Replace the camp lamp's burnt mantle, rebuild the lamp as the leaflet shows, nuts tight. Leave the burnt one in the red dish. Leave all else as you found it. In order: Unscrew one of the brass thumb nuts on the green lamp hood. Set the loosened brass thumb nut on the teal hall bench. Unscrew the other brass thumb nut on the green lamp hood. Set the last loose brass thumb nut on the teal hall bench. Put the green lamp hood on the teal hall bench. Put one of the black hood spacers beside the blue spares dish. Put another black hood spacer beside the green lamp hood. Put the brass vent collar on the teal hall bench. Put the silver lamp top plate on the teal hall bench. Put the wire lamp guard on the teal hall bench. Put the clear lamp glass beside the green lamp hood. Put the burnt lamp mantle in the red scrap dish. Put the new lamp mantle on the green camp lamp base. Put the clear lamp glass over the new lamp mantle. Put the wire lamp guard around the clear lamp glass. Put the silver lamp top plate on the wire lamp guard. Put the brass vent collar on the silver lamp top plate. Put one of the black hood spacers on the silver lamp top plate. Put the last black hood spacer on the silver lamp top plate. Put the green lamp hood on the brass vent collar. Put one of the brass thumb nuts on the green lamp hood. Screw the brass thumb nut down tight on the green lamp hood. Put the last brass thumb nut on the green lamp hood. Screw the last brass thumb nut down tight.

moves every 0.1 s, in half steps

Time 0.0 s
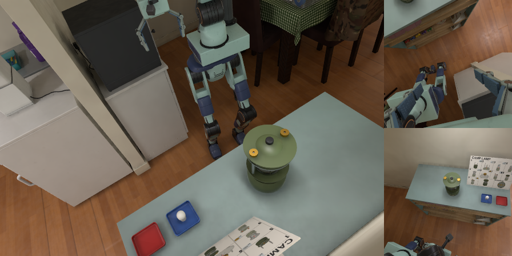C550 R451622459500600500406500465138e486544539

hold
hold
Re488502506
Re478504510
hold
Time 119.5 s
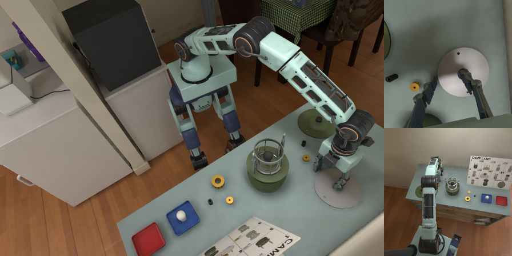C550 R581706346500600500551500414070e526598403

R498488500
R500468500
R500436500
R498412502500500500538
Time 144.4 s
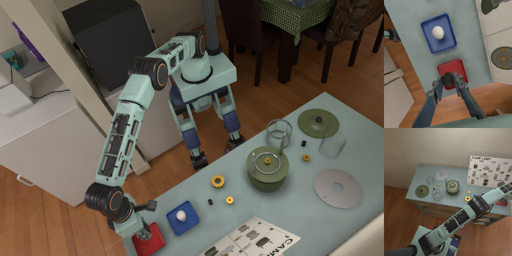C550 R423694304500600500545500411028e449600385

R500540500
R500528500
R500514498
R500508500
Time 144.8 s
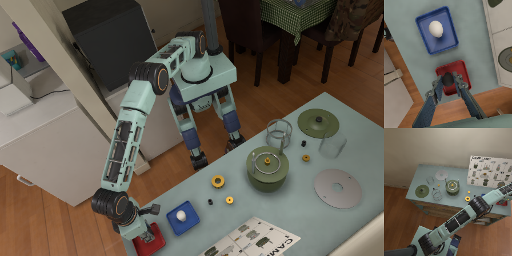C550 R423701304500600500545500411028e449603384

R500504500
hold
hold
R500500500500500500518
hold
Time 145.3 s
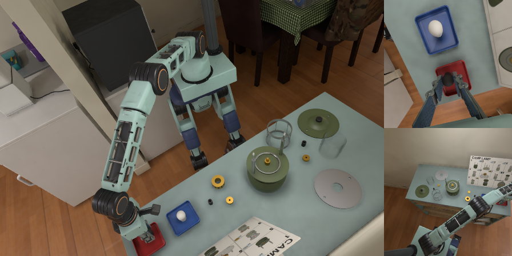C550 R423701304500600500545500411028e449603384

hold
hold
hold
hold
R500494500
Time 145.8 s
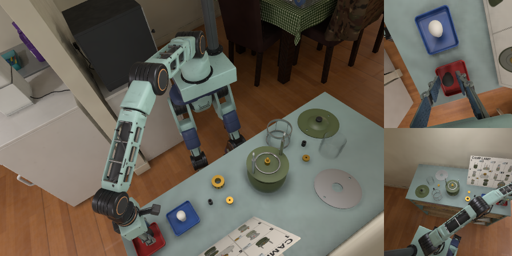C550 R423701304500600500545500411046e449603384

R500480500
R500462500
R500444500
R504442502
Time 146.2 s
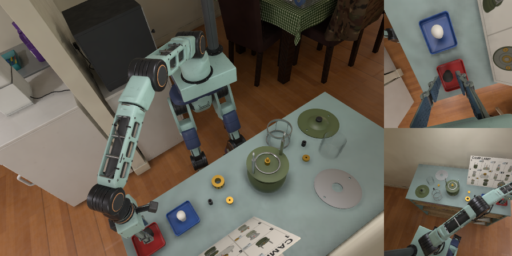C550 R423694304500600500545500411046e449600386

R512454506
R530468514500498498500
R556474524500496500500e536442520
R576478534502494500500e550434526
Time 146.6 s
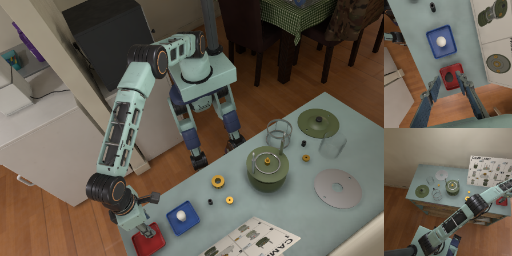C550 R430686307500600499546499411046e453590389

R590486541502494500500
R586498541
R578508536500496500500
R556514526
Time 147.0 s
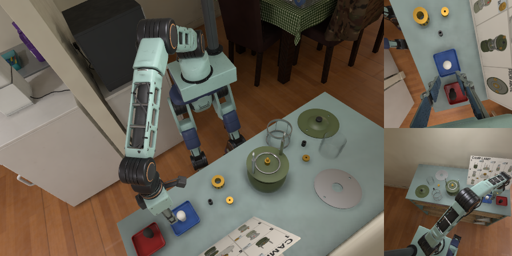C550 R448685316499600499549500413046e463578395

R532518514502496498500
R514516506
hold
R502500502500500500500
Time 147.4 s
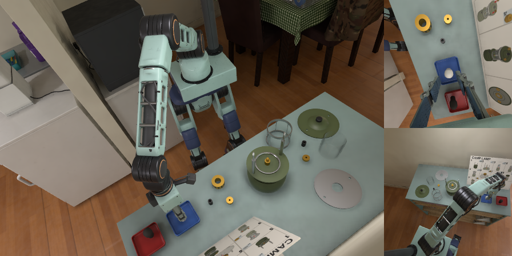C550 R453688318500600500551500414046e464577396

R500500500
hold
hold
hold
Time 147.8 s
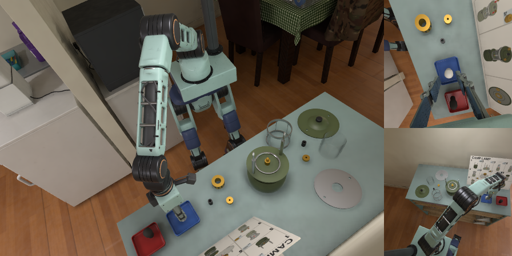C550 R453688318500600500551500414046e465577396

hold
R498500500
hold
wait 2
R500508496
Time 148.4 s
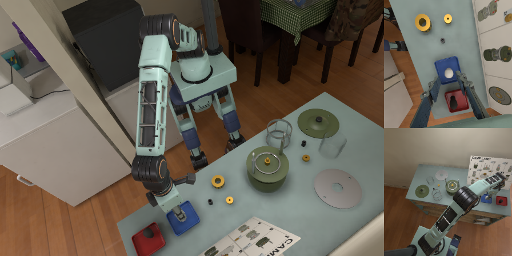C550 R452688318500600500551500414046e464577396

R500518494
R500532494
R498542496
R498548498
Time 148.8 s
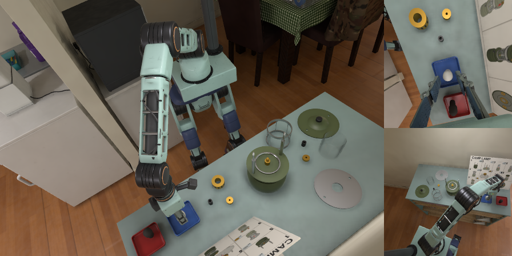C550 R452695317500600500551500414046e464581393

R500544500
R500532500
R500518500
hold
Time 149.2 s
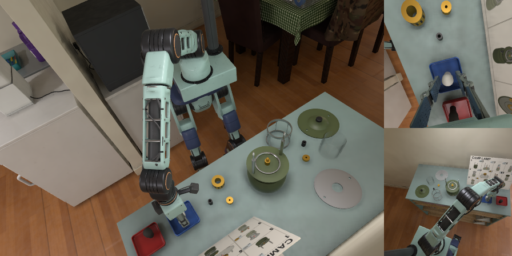C550 R452701317500600500551500414046e463584391

hold
R500500500500500500480
hold
hold
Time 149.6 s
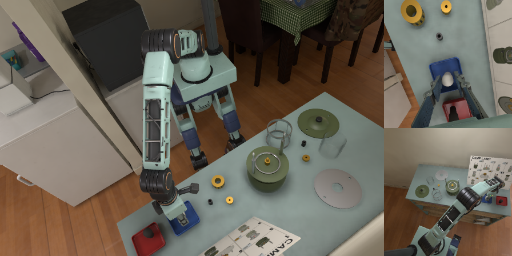C550 R452701317500600500551500414030e463584391

hold
hold
hold
R500486500500500500497
R500468500
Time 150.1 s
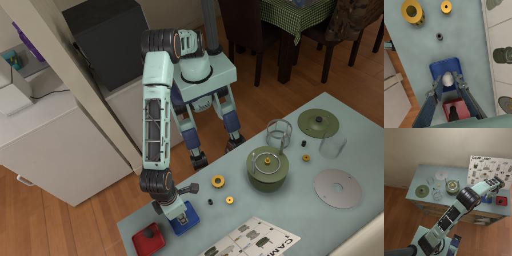C550 R452700317500600500551500414028e463584391

R502448502
R506436504
R520424510
R538422516
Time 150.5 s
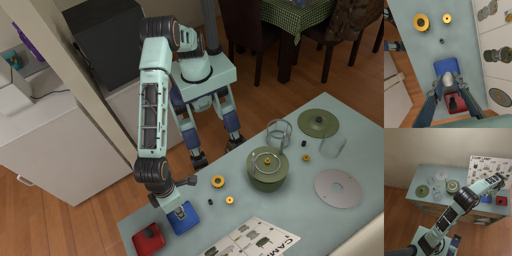C550 R454687318500600500551500414028e465577396

R552420522
R560420526e536454542
R566420530
R572424530
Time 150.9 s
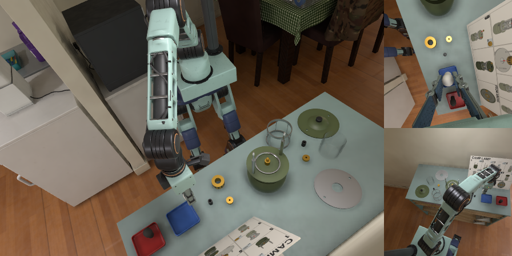C550 R467669324500600500551500414028e472566406

R572428530
R574430532
R576432532
R578436532
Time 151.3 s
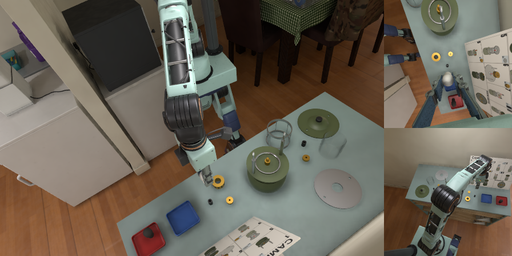C550 R480656330500600500551500414028e477559415

R582440534
R584446537500502498500
R586452537
R590456539
